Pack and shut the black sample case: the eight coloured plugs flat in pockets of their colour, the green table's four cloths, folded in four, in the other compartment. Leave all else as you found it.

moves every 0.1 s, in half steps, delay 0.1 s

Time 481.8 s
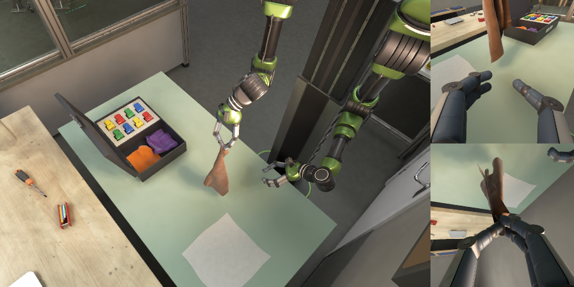C557 R515718391490580441595490470000t500494646i512504647m488505648e558721486 L562770387412547503511515598035t500527646i512475647m488474647e651716440

hold
hold
hold
hold
hold
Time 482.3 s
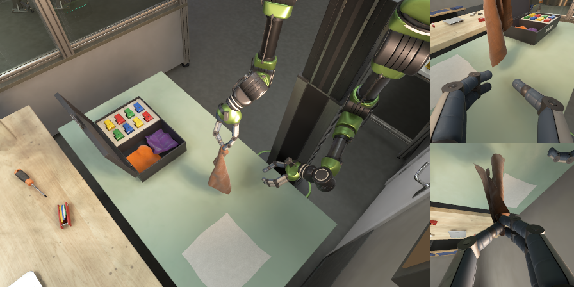C557 R515718391490580441595490470000t500494646i512504647m488505648e558721487 L562770387412547503511515598035t500527646i512475647m488474647e651716440

hold
hold
hold
hold
hold
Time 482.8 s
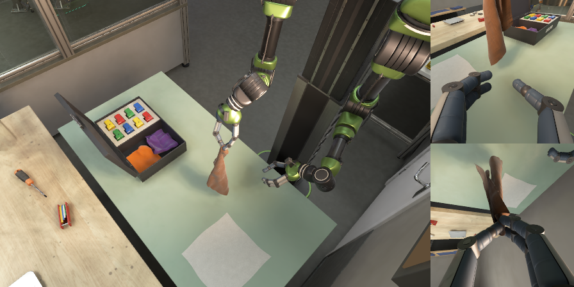C557 R515718391490580441595490470000t500494646i512504647m488505648e558721487 L562770387412547503511515598035t500527646i512475647m488474647e651716440

hold
hold
hold
hold
hold
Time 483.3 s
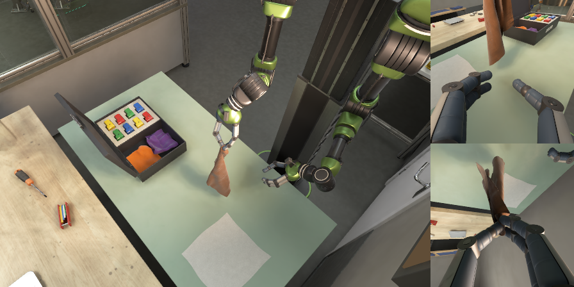C557 R515718391490580441595490470000t500494646i512504647m488505648e558721487 L562770387412547503511515598035t500527646i512475647m488474647e651716440

hold
hold
hold
hold
hold
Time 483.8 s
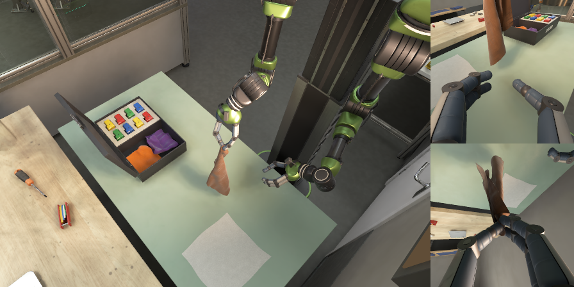C557 R515718391490580441595490470000t500494646i512504647m488505648e558721487 L562770387412547503511515598035t500527646i512475647m488474647e651716440

hold
hold
hold
hold
hold
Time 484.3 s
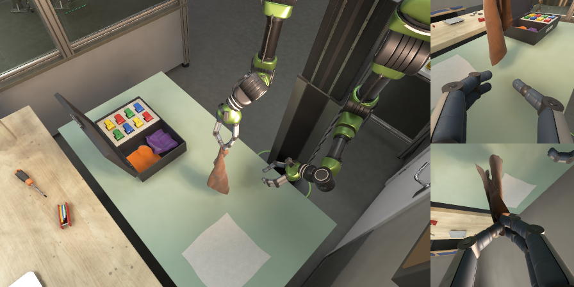C557 R515718391490580441595490470000t500494646i512504647m488505648e558721487 L562770387412547503511515598035t500527646i512475647m488474647e651716440

hold
hold
hold
hold
hold
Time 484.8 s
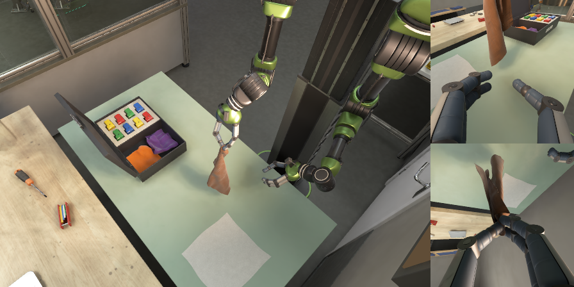C557 R515718391490580441595490470000t500494646i512504647m488505648e558721487 L562770387412547503511515598035t500527646i512475647m488474647e651716440

hold
hold
hold
hold
hold
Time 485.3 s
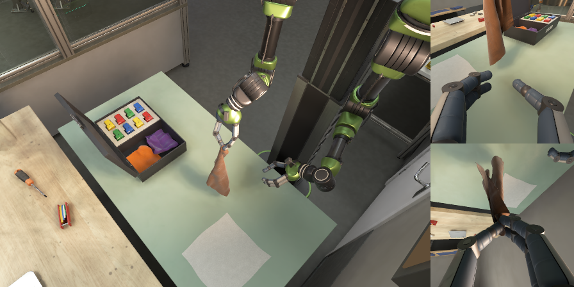C557 R515718391490580441595490470000t500494646i512504647m488505648e558721487 L562770387412547503511515598035t500527646i512475647m488474647e651716440

hold
R503500501500504500500 L494496513503496501500t500499500i500501500m500501500
R503502501500508500500 L483492526503490501500t500496499i500504499m500504499
R504504500498514501500 L469486545507482500500t500497500i500503500m500504500
R506506499498520501500 L455482557510476501500t500497499i500503499m500503499
R507508500499524503500 L444478562511472503500t500499500i500501500m500501500
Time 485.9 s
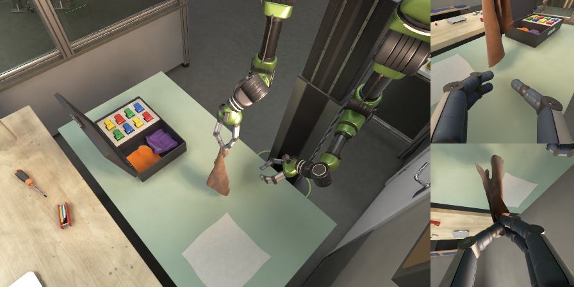C557 R515719391487580441593490466000t500494646i512504647m488505648e559721486 L558769391412547498505513599029t500524645i512477647m488477647e654715441

R508508498499526503500 L438478561511468503500
R508510498499526503500 L435478558511468503500
R507510496497524502500 L432478553511468503500
R507510496497524502500 L425478546511470503500
R505510497498524501500 L420478537509470504500
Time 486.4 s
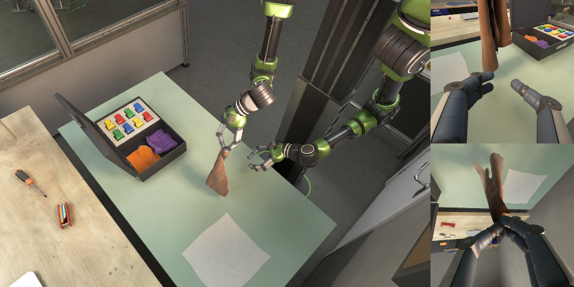C557 R516721390476579444586491450000t500494646i512504647m488505648e559720485 L546765403414547483483506598028t500523645i512478647m488478646e670712433

R505508497499524503500 L416478527507472503500
R504508500499522503500 L416478520505474504500
R504508500499520503500 L427480514504478502500
R504506500498514501500 L442484509504482502500
R503502501500510500500 L465488507
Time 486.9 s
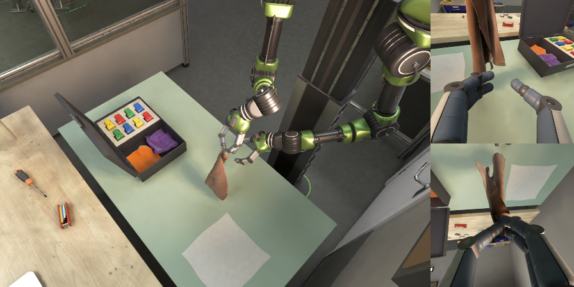C557 R516723389466578448577492437000t500494646i512504647m488505648e559720482 L529761407417547469465501594028t500523645i512478647m488478646e666716418

hold
hold
R503498501500500500500
hold
R501500502
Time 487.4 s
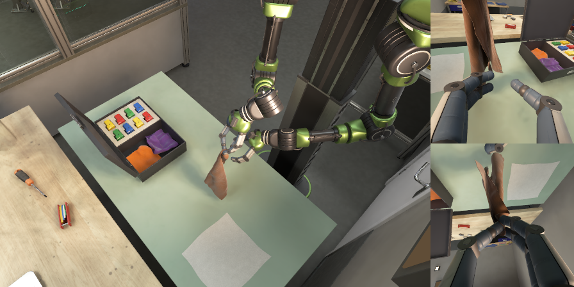C557 R517723389464578449575492435000t500494646i512504647m488505648e559720481 L526760407418547467462500593028t500523645i512478647m488478646e663717416

hold
hold
hold
L499500503t500502500i500499500m500499500
L496500505500496500500t500503500i500497500m500497500
L491500508502490499500t500505500i500495500m500495500
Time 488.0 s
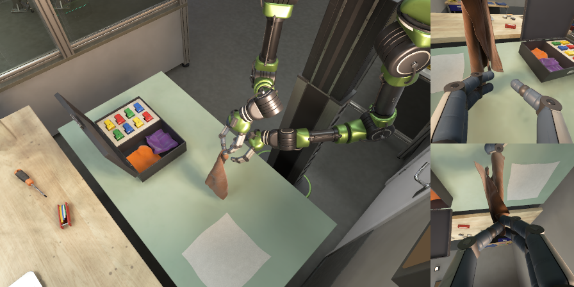C557 R516723389464578449575492435000t500494646i512504647m488505648e559720481 L526760407418547467462500593029t500523645i512478647m488478646e663717416

L483500510503482498500t500504500i500495500m500495500
L476500510507478496500
L470500509507474496500
L468500505507474496500
L469502503507472496500
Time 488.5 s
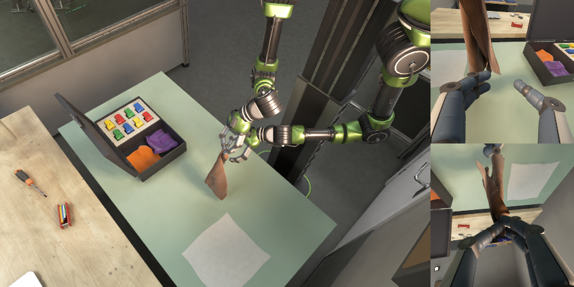C557 R516723389464578449575492435000t500494646i512504647m488505648e559720481 L523761408424550459452499588039t500528645i512472647m488472647e659718413

L470504497508472498500
L472506492508474498500
L470508485506480499500
L474514481503486498500
L477518477
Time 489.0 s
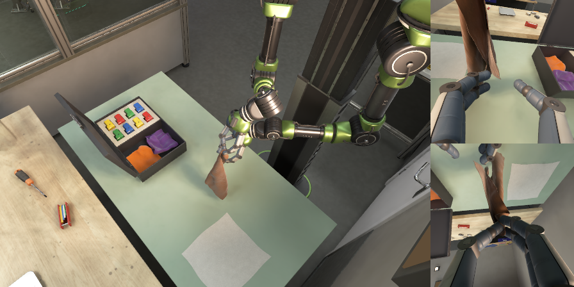C557 R516723389464578449575492435000t500494646i512504647m488505648e559720481 L516762407433554448437496577039t500529645i512472647m488472647e650720412

L478522476
L480522475
L484520477
L487514482
L493508488
